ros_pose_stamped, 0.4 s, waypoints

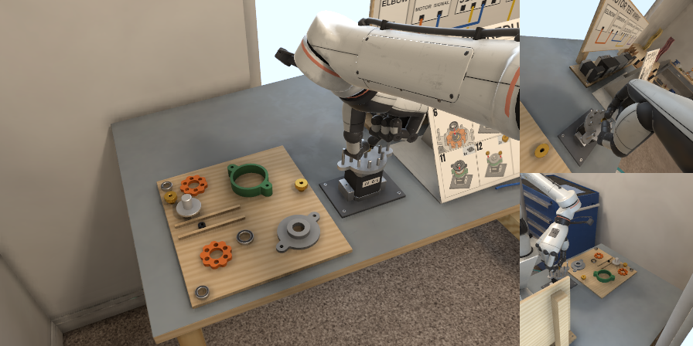R 551 -155 110, 1 -1 -100, 15 -99 1, 0, tips 25 53 154, 26 81 157, 9 63 94, -14 59 84, -30 57 76. Camera 107 315 635, 65 -35 -67, -53 -85 -7
pose: {position: {x: 0.5513, y: -0.1550, z: 0.1098}, orientation: {x: 0.997, y: 0.075, z: 0.004, w: 0.003}}
gripper: {position: 0.0000}
thumb: {thumb_x: 0.0247, thumb_y: 0.0527, thumb_z: 0.1544}
index: {index_x: 0.0257, index_y: 0.0809, index_z: 0.1568}
middle: {middle_x: 0.0095, middle_y: 0.0629, middle_z: 0.0941}
ring: {ring_x: -0.0138, ring_y: 0.0588, ring_z: 0.0842}
little: {little_x: -0.0302, little_y: 0.0571, little_z: 0.0763}

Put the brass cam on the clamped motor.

pose: {position: {x: 0.5507, y: -0.1561, z: 0.1058}, orientation: {x: 0.997, y: 0.075, z: 0.004, w: 0.003}}
thumb: {thumb_x: 0.0249, thumb_y: 0.0547, thumb_z: 0.1534}
index: {index_x: 0.0258, index_y: 0.0788, index_z: 0.1557}
middle: {middle_x: 0.0095, middle_y: 0.0630, middle_z: 0.0943}
ring: {ring_x: -0.0139, ring_y: 0.0587, ring_z: 0.0842}
little: {little_x: -0.0296, little_y: 0.0572, little_z: 0.0764}
